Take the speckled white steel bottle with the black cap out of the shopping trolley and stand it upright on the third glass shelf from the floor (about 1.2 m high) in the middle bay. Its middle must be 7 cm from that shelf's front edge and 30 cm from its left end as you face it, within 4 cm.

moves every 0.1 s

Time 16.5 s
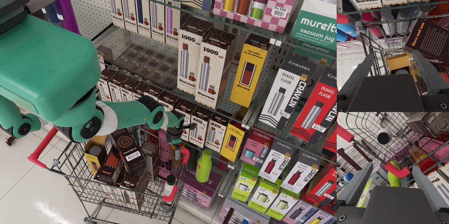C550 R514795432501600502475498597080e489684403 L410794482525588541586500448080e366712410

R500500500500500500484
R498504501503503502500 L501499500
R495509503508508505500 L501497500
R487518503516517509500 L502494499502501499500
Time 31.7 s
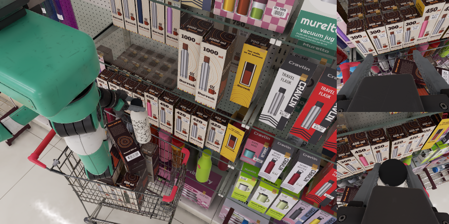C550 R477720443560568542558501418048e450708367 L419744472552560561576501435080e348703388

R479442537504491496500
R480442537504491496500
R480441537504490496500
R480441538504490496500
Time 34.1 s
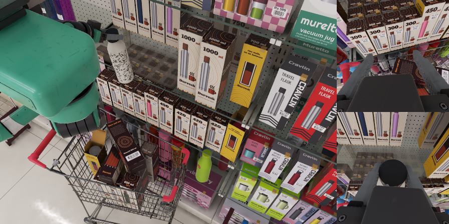C550 R457664480549553569582500442048e434684412 L419744472552560561576501435080e348703388

hold
hold
hold
hold
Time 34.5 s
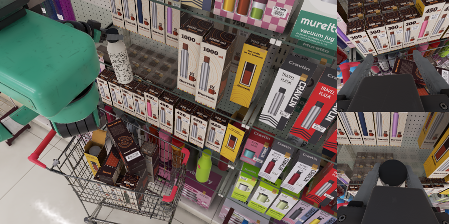C550 R457664480549553569582500442048e434684412 L419744472552560561576501435080e348703388

R502499505499500500490
R504500512497500501500
R508501526494500504500
R512502538492500506500
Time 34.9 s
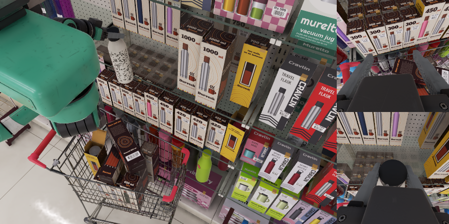C550 R458664483548556568582500442047e435681414 L419744472552560561576501435080e348703388

R514503547493499505500
R516504551495499503500
R516505552
R515505553
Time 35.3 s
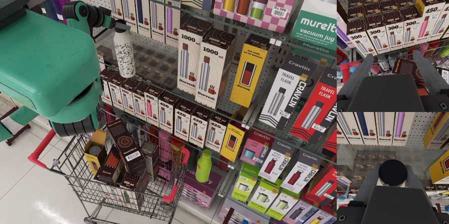C550 R463666498546563563582499442047e440672422 L419744472552560561576501435080e348703388

R515505553500498501500
R514505550
R511504540
R508504529501499500500
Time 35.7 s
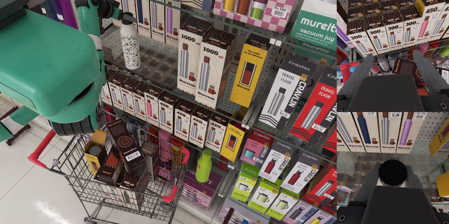C550 R467668514544563563582499443047e444664427 L419744472552560561576501435080e348703388

R504506516
R502508508
R500510503
R500510501
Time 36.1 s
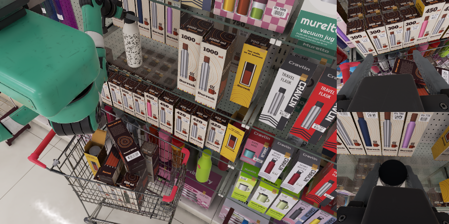C550 R468670518544563564583500444047e445663428 L419744472552560561576501435080e348703388

hold
hold
hold
R500503500500500500533 L500500500
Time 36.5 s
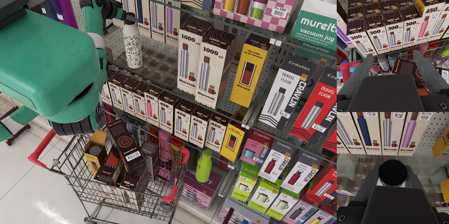C550 R468671518544563564583500444047e445663428 L419744472552560561576501435080e348703388

hold
hold
hold
hold
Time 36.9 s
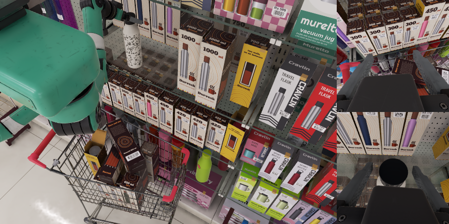C550 R468672518544563564583500444080e445663428 L419744472552560561576501435080e348703388

hold
R499500499
R495500493
R489500484
R478501468
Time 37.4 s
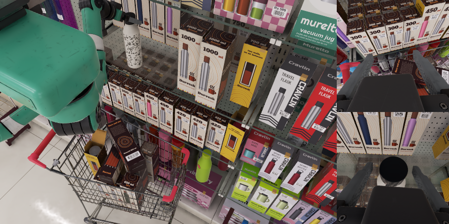C550 R467672517544563564583500444080e444665427 L419744472552560561576501435080e348703388

R469501455501500499500
R462503446502500498500
R461504443504500497500
R467505451504500497500
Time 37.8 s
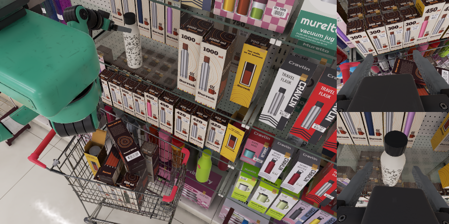C550 R457672502545560566583500444080e438676419 L419744472552560561576501435080e348703388

R475504462
R486503477502501499500
hold
hold
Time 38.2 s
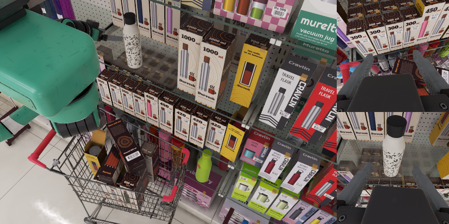C550 R450673492546557568583500444080e433682413 L419744472552560561576501435080e348703388

hold
hold
hold
hold
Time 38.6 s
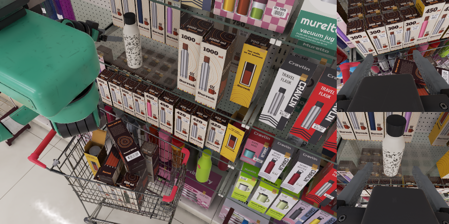C550 R450673492546557568583500444080e433682413 L419744472552560561576501435080e348703388

hold
hold
hold
hold
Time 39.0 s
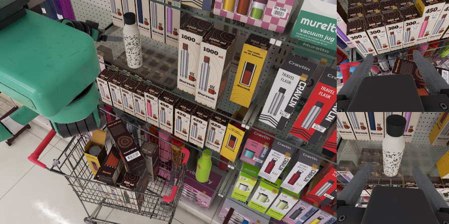C550 R450673492546557568583500444080e433682413 L419744472552560561576501435080e348703388

done
